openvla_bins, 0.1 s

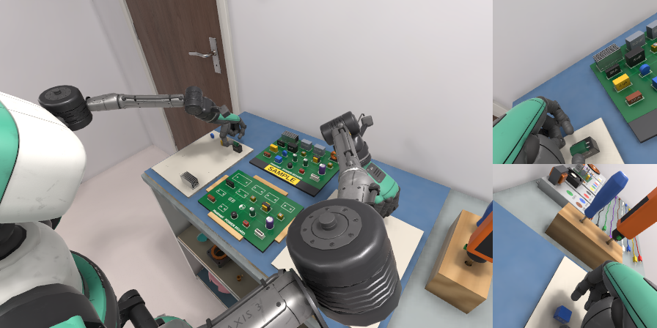R 302 106 591, 10 76 64, 72 39 -57, 21, tips 15 21 124, 15 71 125, 7 44 74, -10 40 66, -21 39 59. L -37 -75 861, 18 80 57, -65 53 -55, 15, tips 18 -26 106, 17 -69 108, 7 -43 74, -10 -40 66, -21 -39 60. Base. Camera 551, -10 -76 -64

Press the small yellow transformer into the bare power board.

128 128 128 128 128 128 57 128 128 128 128 128 128 128 128 128 128 128 128 128 128 128 128 124 125 128 128 128 43 128 128 128 128 128 128 128 128 128 128 128 128 128 128 128 128 128 128
